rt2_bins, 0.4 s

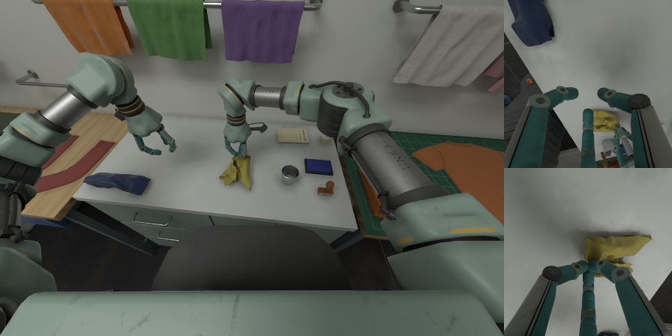R 553 50 492, 0 0 -100, -90 44 0, 0, tips 0 -9 146, 7 4 147, -7 5 147. L 509 295 568, 7 -11 -99, 99 16 5, 34, tips 0 25 147, 22 -12 146, -22 -12 147. Base. Head 0 52. Camera 102 2 973, 62 0 -79, 0 -100 0

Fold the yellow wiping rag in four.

0 150 126 112 128 128 128 237 128 128 128 128 128 128 128 128 128 128 128 128 128 128 128 193 128 128 128 128 128 128 128 128 128 128 128 128 128 128
